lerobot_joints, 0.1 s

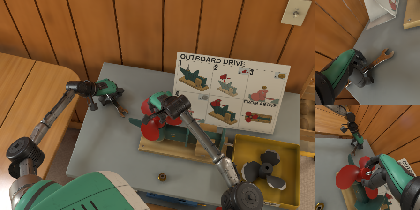R joints 88 16 -70 84 70 -70 13, 551 89 209, -1 0 -100, 61 79 -1, 37, tips 15 20 124, 23 73 125, 6 72 125, -10 43 56, -22 41 51. L joints 53 46 -42 60 89 -49 -45, 644 343 1, 12 -9 -99, -82 56 -14, 15, tips 18 -26 106, 17 -68 108, 7 -43 74, -10 -40 66, -22 -39 60. Torso joints 226. Base. Camera -72 -208 1417, 47 22 -86, 42 -91 -1
{"right_j1.pos": 87.9, "right_j2.pos": 16.2, "right_j3.pos": -69.6, "right_j4.pos": 84.2, "right_j5.pos": 70.3, "right_j6.pos": -70.1, "right_j7.pos": 12.6, "right_grip.pos": 39, "right_thumb_x.pos": 14.6, "right_thumb_y.pos": 20.0, "right_thumb_z.pos": 124.2, "right_index_x.pos": 23.5, "right_index_y.pos": 73.4, "right_index_z.pos": 125.4, "right_middle_x.pos": 6.5, "right_middle_y.pos": 71.7, "right_middle_z.pos": 125.3, "right_ring_x.pos": -10.4, "right_ring_y.pos": 42.9, "right_ring_z.pos": 55.8, "right_little_x.pos": -22.0, "right_little_y.pos": 41.4, "right_little_z.pos": 51.1, "left_j1.pos": 52.6, "left_j2.pos": 46.4, "left_j3.pos": -41.5, "left_j4.pos": 60.5, "left_j5.pos": 89.0, "left_j6.pos": -48.6, "left_j7.pos": -44.6, "left_grip.pos": 15, "left_thumb_x.pos": 17.6, "left_thumb_y.pos": -25.9, "left_thumb_z.pos": 106.4, "left_index_x.pos": 17.2, "left_index_y.pos": -67.6, "left_index_z.pos": 107.7, "left_middle_x.pos": 6.6, "left_middle_y.pos": -43.3, "left_middle_z.pos": 74.1, "left_ring_x.pos": -9.7, "left_ring_y.pos": -40.0, "left_ring_z.pos": 66.0, "left_little_x.pos": -21.5, "left_little_y.pos": -38.6, "left_little_z.pos": 59.5, "t1.pos": 226.1, "forward.pos": 0.0, "left.pos": 0.0, "turn_left.pos": 0.0}

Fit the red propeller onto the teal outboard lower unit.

{"right_j1.pos": 88.0, "right_j2.pos": 16.2, "right_j3.pos": -69.6, "right_j4.pos": 84.2, "right_j5.pos": 70.4, "right_j6.pos": -70.2, "right_j7.pos": 12.6, "right_grip.pos": 40, "right_thumb_x.pos": 14.7, "right_thumb_y.pos": 18.9, "right_thumb_z.pos": 124.2, "right_index_x.pos": 23.5, "right_index_y.pos": 74.6, "right_index_z.pos": 125.3, "right_middle_x.pos": 6.6, "right_middle_y.pos": 72.8, "right_middle_z.pos": 125.2, "right_ring_x.pos": -10.7, "right_ring_y.pos": 43.2, "right_ring_z.pos": 55.7, "right_little_x.pos": -21.5, "right_little_y.pos": 41.4, "right_little_z.pos": 51.0, "left_j1.pos": 52.5, "left_j2.pos": 46.4, "left_j3.pos": -41.5, "left_j4.pos": 60.6, "left_j5.pos": 89.1, "left_j6.pos": -48.6, "left_j7.pos": -44.6, "left_grip.pos": 15, "left_thumb_x.pos": 17.8, "left_thumb_y.pos": -26.2, "left_thumb_z.pos": 106.7, "left_index_x.pos": 17.8, "left_index_y.pos": -68.0, "left_index_z.pos": 107.6, "left_middle_x.pos": 6.6, "left_middle_y.pos": -43.3, "left_middle_z.pos": 74.3, "left_ring_x.pos": -9.8, "left_ring_y.pos": -39.9, "left_ring_z.pos": 66.0, "left_little_x.pos": -21.5, "left_little_y.pos": -39.1, "left_little_z.pos": 58.7, "t1.pos": 226.1, "forward.pos": -0.1, "left.pos": 0.1, "turn_left.pos": 0.0}
